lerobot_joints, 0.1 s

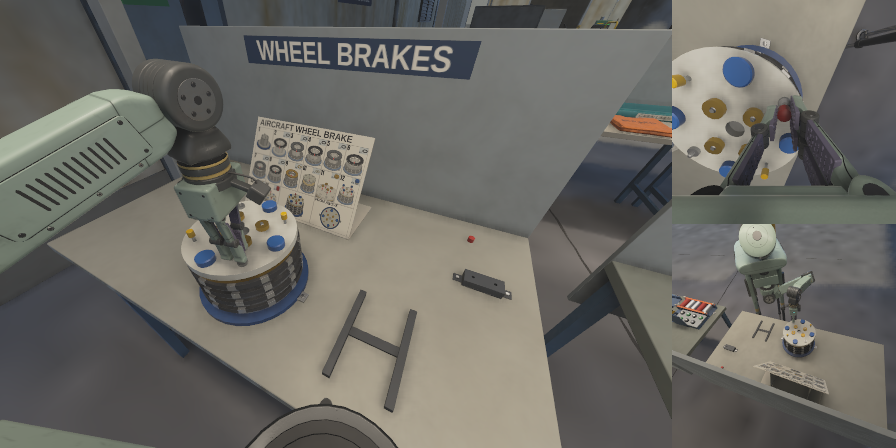R joints -84 110 60 116 58 106 68, 566 125 200, 0 0 -100, -94 34 0, 16. Torso joints 621. Base. Head -8 40. Camera 240 -11 510, 76 -10 -64, -13 -99 0
{"j1.pos": -84.0, "j2.pos": 109.7, "j3.pos": 60.0, "j4.pos": 115.6, "j5.pos": 58.3, "j6.pos": 106.3, "j7.pos": 68.1, "grip.pos": 13, "t1.pos": 620.7, "forward.pos": 0.0, "left.pos": 0.0, "turn_left.pos": 0.0, "pan.pos": -7.7, "tilt.pos": 40.0}

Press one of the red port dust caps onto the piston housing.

{"j1.pos": -84.0, "j2.pos": 109.4, "j3.pos": 60.2, "j4.pos": 116.3, "j5.pos": 58.5, "j6.pos": 105.9, "j7.pos": 67.7, "grip.pos": 5, "t1.pos": 620.6, "forward.pos": -0.1, "left.pos": -0.1, "turn_left.pos": 0.0, "pan.pos": -7.7, "tilt.pos": 40.0}
